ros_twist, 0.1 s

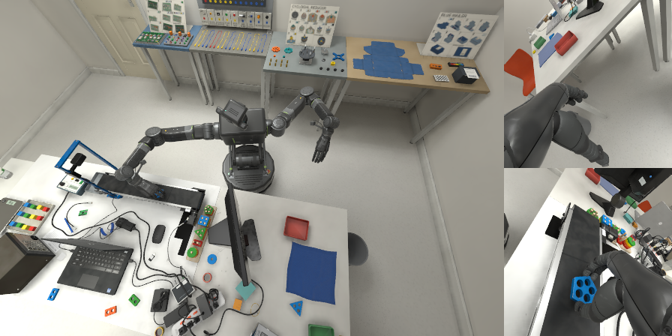R 470 -528 91, 0 0 -100, 51 86 0, 45, tips 15 17 124, 24 76 125, 6 77 125, -10 40 61, -21 40 55. L 247 471 73, 1 0 -100, -91 42 0, 96, tips 15 12 123, 21 -106 124, 4 -106 125, -13 -107 122, -28 -104 102. Base. Camera 909 52 1163, -47 -1 -88, 5 100 -3

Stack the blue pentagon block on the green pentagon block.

right_twist: {linear: {x: 0.000, y: 0.000, z: 0.000}, angular: {x: 0.00, y: 0.00, z: 0.00}}
right_gripper: {position: 0.030}
right_thumb: {thumb_x: 0.004, thumb_y: 0.013, thumb_z: -0.009}
right_index: {index_x: 0.000, index_y: 0.000, index_z: 0.000}
right_middle: {middle_x: 0.000, middle_y: 0.000, middle_z: 0.000}
right_ring: {ring_x: 0.000, ring_y: 0.000, ring_z: -0.010}
right_little: {little_x: -0.006, little_y: -0.002, little_z: -0.015}
left_twist: {linear: {x: 0.000, y: 0.000, z: 0.000}, angular: {x: 0.00, y: 0.00, z: 0.00}}
left_gripper: {position: 0.096}
left_thumb: {thumb_x: 0.000, thumb_y: 0.000, thumb_z: 0.000}
left_index: {index_x: 0.000, index_y: 0.000, index_z: 0.000}
left_middle: {middle_x: 0.000, middle_y: 0.000, middle_z: 0.000}
left_ring: {ring_x: 0.000, ring_y: 0.000, ring_z: 0.000}
left_little: {little_x: 0.000, little_y: 0.000, little_z: 0.000}
cmd_vel: {linear: {x: 0.000, y: 0.000}, angular: {z: 0.00}}
